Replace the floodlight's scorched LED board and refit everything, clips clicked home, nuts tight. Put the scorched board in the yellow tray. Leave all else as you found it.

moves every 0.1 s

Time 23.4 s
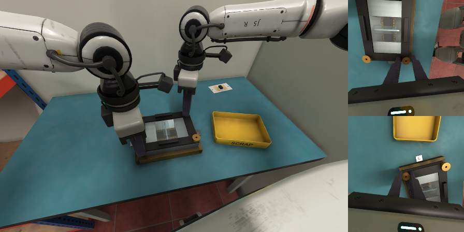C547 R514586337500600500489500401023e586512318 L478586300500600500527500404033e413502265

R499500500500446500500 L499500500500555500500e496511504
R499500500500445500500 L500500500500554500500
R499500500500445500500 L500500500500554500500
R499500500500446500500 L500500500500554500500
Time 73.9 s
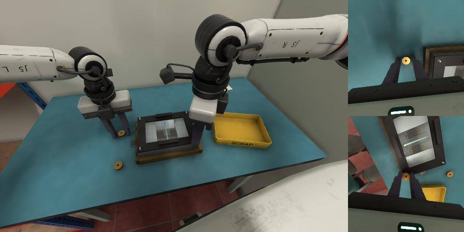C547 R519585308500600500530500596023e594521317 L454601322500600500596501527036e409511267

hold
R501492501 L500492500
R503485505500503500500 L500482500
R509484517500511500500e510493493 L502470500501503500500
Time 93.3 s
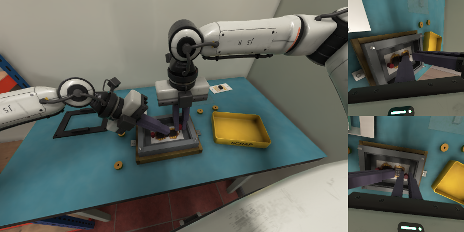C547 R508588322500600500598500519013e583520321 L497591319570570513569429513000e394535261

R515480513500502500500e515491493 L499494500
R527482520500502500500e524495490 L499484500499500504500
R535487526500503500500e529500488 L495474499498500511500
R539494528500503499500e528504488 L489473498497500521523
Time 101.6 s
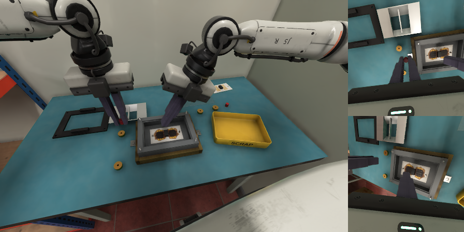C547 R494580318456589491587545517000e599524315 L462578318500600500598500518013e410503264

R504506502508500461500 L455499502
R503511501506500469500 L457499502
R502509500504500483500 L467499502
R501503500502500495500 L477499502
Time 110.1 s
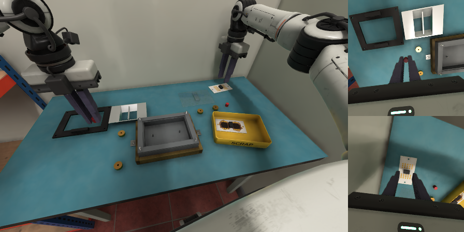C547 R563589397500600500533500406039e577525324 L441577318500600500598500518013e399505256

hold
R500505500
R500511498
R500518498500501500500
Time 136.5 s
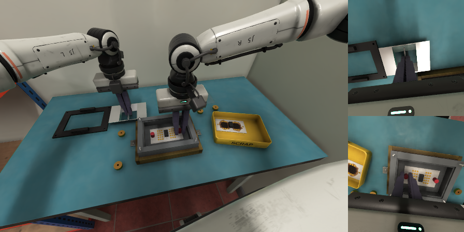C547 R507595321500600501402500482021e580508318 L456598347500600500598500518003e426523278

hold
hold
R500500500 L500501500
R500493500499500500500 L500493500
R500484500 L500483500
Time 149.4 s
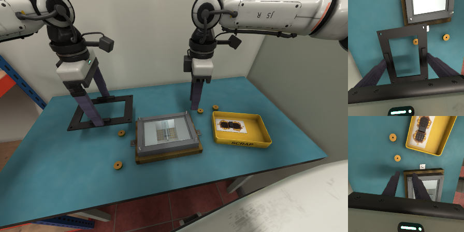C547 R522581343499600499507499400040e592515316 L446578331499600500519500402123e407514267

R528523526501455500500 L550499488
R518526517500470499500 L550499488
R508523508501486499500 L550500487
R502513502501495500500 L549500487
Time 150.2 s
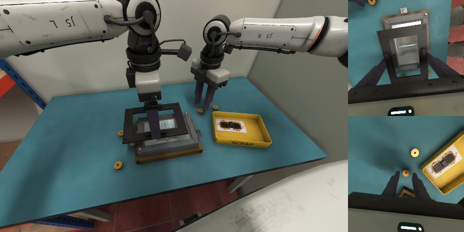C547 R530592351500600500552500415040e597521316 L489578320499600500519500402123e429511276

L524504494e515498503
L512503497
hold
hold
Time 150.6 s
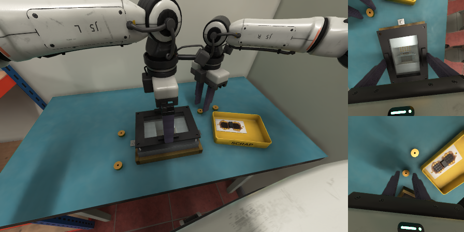C547 R530593351500600500552500415040e597521316 L496580318500600500519500402123e433511277

hold
R500509500 L500505500
R500518500 L501510500
R500519500 L501511500
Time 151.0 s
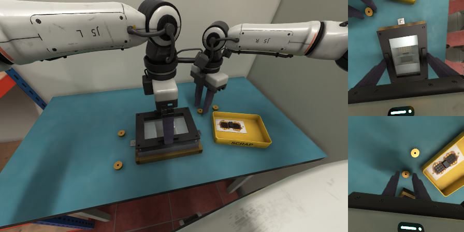C547 R530596351500600500552500415040e596523316 L496582319500600500519500402123e433512277

R500514500500499500474 L500509500
R499508500 L500509500
L500508500
L500504500
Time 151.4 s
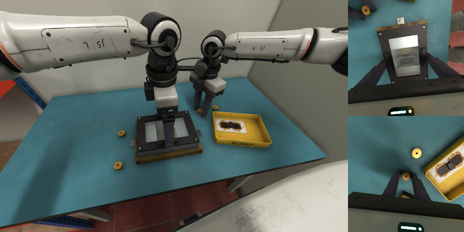C547 R530601351500600500553500415027e596524316 L496586318500600500519500402123e433514278

hold
hold
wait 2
L500501499500501500510
hold
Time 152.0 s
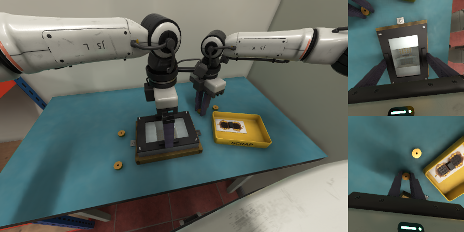C547 R530601351500600500553500415023e596524316 L496587318500600500518500402124e433514278

hold
hold
L500496500
L500489500
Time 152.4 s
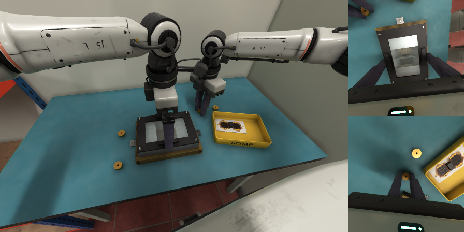C547 R530601351500600500553500415023e596524316 L496586318500600500518500402128e433514278

R500494500 L494484496500492500500
R500485500 L483482489500481500500
R498472499500495500500 L473485481500469499460
R495460497500486499500 L466491475500460500460
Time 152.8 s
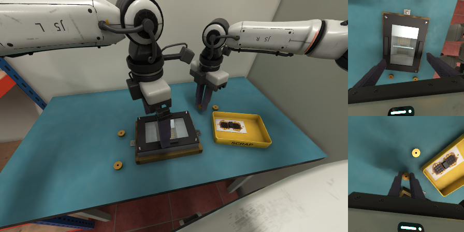C547 R530592351500600500558500418023e596522316 L487579312500600500551500414128e425509274

R491459494500475499500 L461496472500456500460e461482475
R488466491500463500500 L461498471500454500500e463482472
R485477490500455500500 L461501471499454500460e465486471
R484487490500452500500 L462505472499454500460
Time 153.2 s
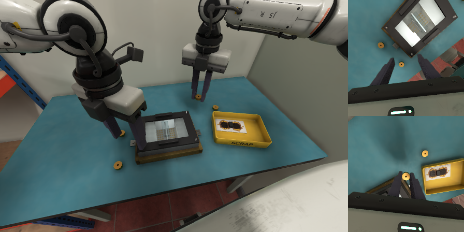C547 R524579347500600501593500464023e593517316 L470579300500600501594500467063e408501262

R484495489499452500500e489496504 L466514476499460500467
R484499489500452500500 L475527482499470500500
R484500490500452500500 L485532489499481500500
R485501490500452500500 L493527494499491501500
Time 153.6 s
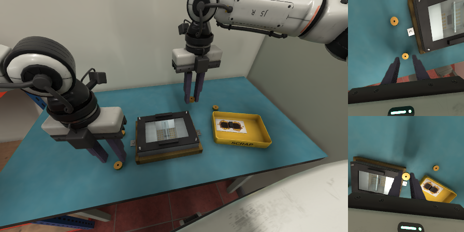C547 R517578342500600500593500536023e589517318 L460590293501600500600499507040e398502254

R485501489500454500500 L497517498
R486501490500457500500e489500504 L500507500500500500500
R490501493500469500500e492498502
R496500497500486500500
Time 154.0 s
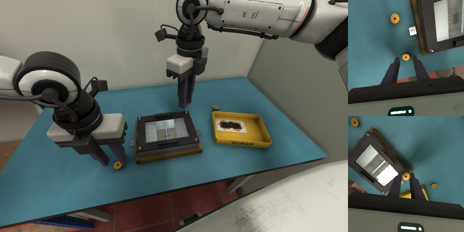C547 R512578339500600500563500577023e584517320 L460593292500600500600500507040e398504255

hold
hold
hold
R503507497 L500509500
R507513495 L500518499
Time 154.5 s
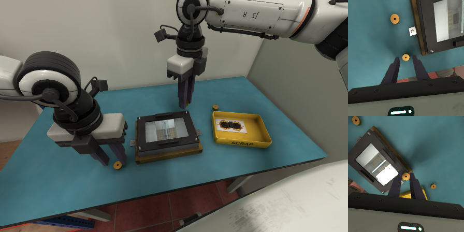C547 R512579338500600500561500579023e585518320 L460594293500600500600500507040e398505256

R506514497 L500519499
R502512499 L500515500500500500474
R500510499 L499509500
R500508500
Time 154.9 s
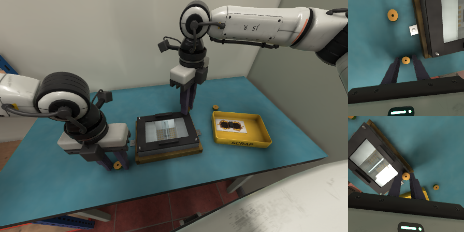C547 R514585337500600500561500579023e587520320 L460601292500600500600500507040e398508257

R500505500
hold
hold
hold
hold
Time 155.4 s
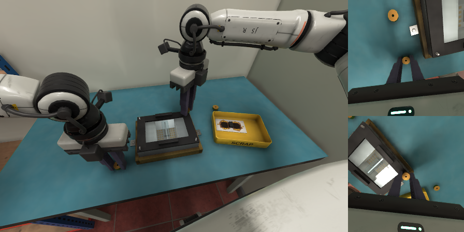C547 R514586337500600500561500579023e587521320 L460601292500600500600500507023e398508257

R500501500500523500500 L500490500
R500501500500546500500 L501479501500498500500
R500501500500554500500e500495499 L503467501500493500500e504480492
R500501500500554500500 L507459502500486501500
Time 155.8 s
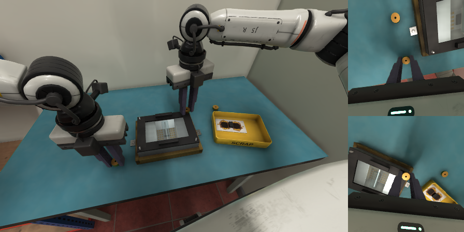C547 R514586337500600500593500536023e587520320 L461592292500600500599500512023e399503255

R500501500500554500500 L513460505500474501500
R500501500500554500500e501493498 L518469507500463500500
R500501500500555500500 L522481508500456499500
R500501500500555500500 L523492508500453500500
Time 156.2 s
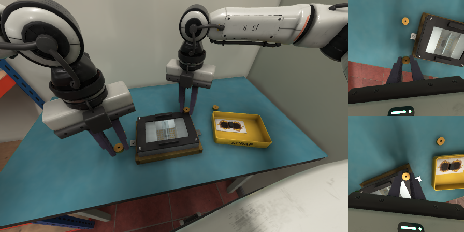C547 R514586337500600500590500456023e586517319 L468578295500600500580500560023e407493255

R500501500500554500500 L523499509500453500500
R500501500500554500500e500493498 L522500509500454500500
R500501500500554500500 L520501508500457499500
R501501500500554500500 L517501506501463499500e524487501
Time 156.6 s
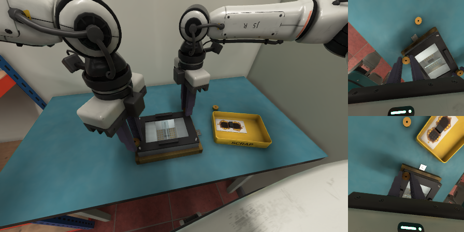C547 R514586337500600500528500404023e586515319 L478578299500600500524500597023e419488258

R501501500500555500500 L510500504501478500500
R501500500500555500500
R500500500500554500500
R500500500500554500500e498492498 L500500500
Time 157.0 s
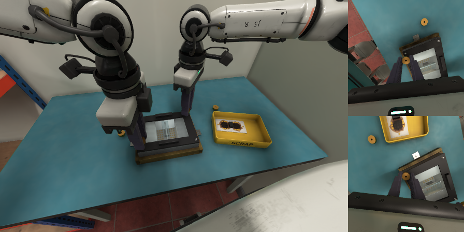C547 R514586337500600500449500414023e586513318 L480578300500600501504499600023e423485258

R500500500500555500500 L500500500500500500500
R500500500500555499500
R500500500500554500500 L500500500
R500500500500554500500e498491497
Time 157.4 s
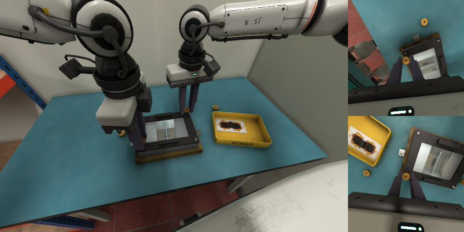C547 R514586337500600500402500480023e586510317 L480578300500600501504499600023e423485258

R500500500500554500500
R500500500500554500500
R500500500500554499500
R500500500500555500500e497490497
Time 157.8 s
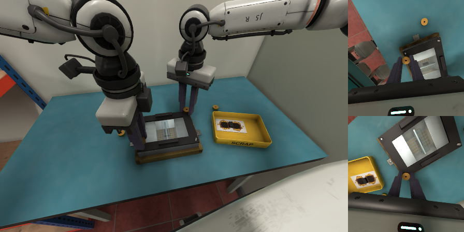C547 R514586337500600500413500549023e585507316 L480578300500600500504500600023e423485258

R500500500500555500500
R500500500500551500510
R500500500500533500500
R500500500500514500500
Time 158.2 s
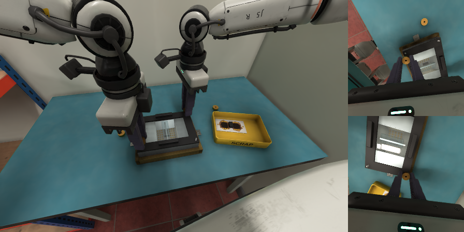C547 R514586337500600500475500597029e584503315 L480578300500600501504499600023e423485258

R500500500500504500500
hold
hold
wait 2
L496507500
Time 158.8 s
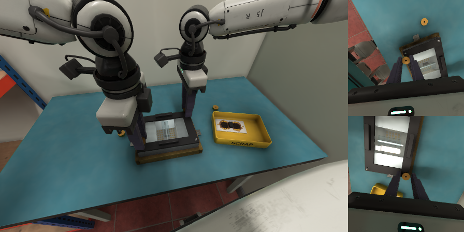C547 R514586337500600500478500598033e584503315 L480578300500600501504499600023e423485258

L492513500499500500500
L493514500
L497512500
L500510500
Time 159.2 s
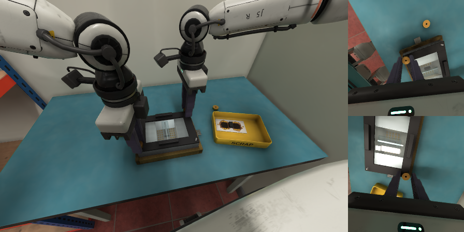C547 R514586337500600500478500598033e584503315 L478583300500600499504501600023e421488259

L500508500
L500505500
hold
hold
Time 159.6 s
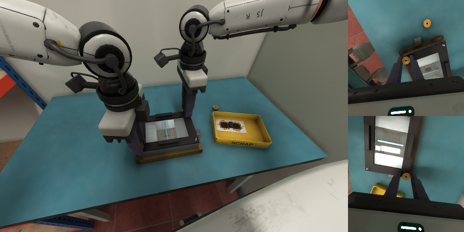C547 R514586337500600500478500598033e584503315 L478586300500600500504500600023e422488260

R500500500500478500500 L500502500500523500500
R500500500500455500500e501505502 L500501500500546500500
R500500501500446500500 L500501500500554500500
R500500501500445500500 L500501500500554500500
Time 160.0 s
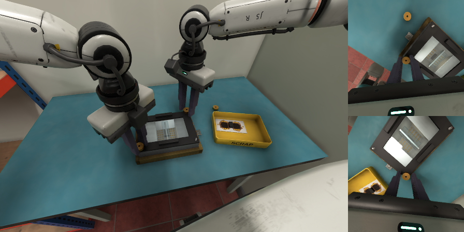C547 R514586337500600500424500565033e585506316 L478586300500600500563500577023e418493262

R500500500500446500500 L500501500500555500500
R500500500500446500500 L500501500500555499500
R500500500500446500500e501506502 L500501500500555500500
R500500500500446500500 L500501500500555500500
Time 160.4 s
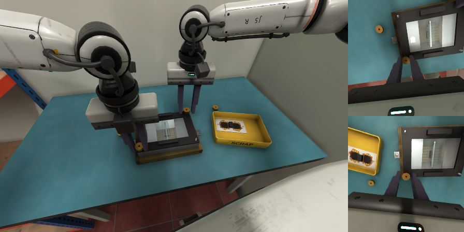C547 R514586337500600500401500488033e585509317 L478586300500600500600500506023e414500265

R500500500500445500500 L500501500499555500500
R500501500500445500500 L500501500499555500500e495513504
R500500500500446500500 L500501500500555499500
R500500500500446500500e501504501 L500501500500555499500
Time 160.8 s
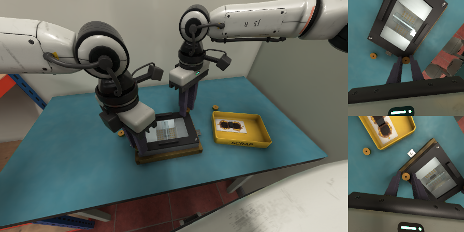C547 R514586337500600500442500419033e586513318 L478586300500600500572500430023e411506266

R500500500500446500500 L500501500499555500500
R500500500500446500500 L501501500499554500500
R500500500500446500500 L501501500500554500500
R500500500500445500500e500504501 L501501500500555500500e497509502
